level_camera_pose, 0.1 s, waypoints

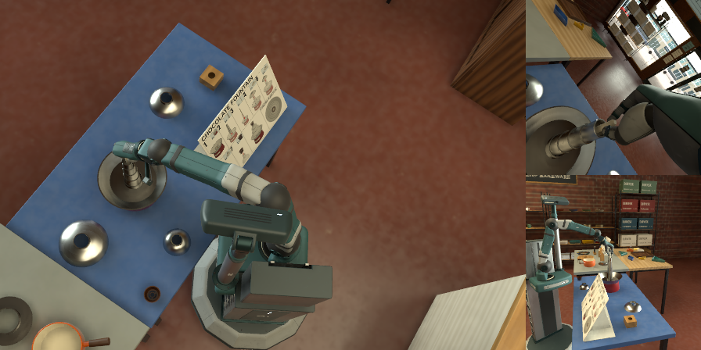R -204 1778 600, -2 99 11, -94 -5 33, 0, tips 15 37 124, 16 60 125, 7 45 63. Base. Camera 2131, 12 95 30, 99 -13 0
R449945400498599511406495533000t500500500i500500500m500500500 B500500500

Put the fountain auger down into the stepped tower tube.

R449945400498599511406495533001t500506498i501494498
